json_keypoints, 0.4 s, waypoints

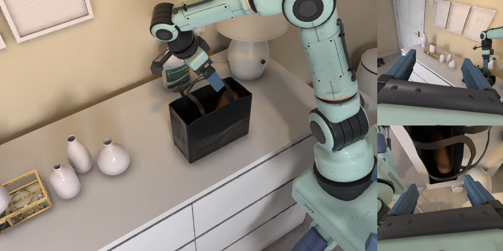R 110 -480 1030, -47 0 -88, 1 -100 0, 94. L 225 78 1245, 58 -81 -7, -81 -58 0, 94. Camera 529 162 1646, -33 -60 -73, -85 53 -5
{"right": {"points": [166.6, -479.6, 1136.0, 110.1, -423.3, 1029.9, 110.7, -536.9, 1030.0]}, "left": {"points": [155.4, 175.5, 1253.5, 179.2, 45.1, 1245.1, 271.7, 111.7, 1245.2]}}

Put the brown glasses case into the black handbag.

{"right": {"points": [169.8, -468.2, 1173.6, 112.7, -411.3, 1068.1, 113.3, -525.0, 1067.7]}, "left": {"points": [155.4, 175.5, 1253.4, 179.2, 45.1, 1245.0, 271.7, 111.7, 1245.1]}}
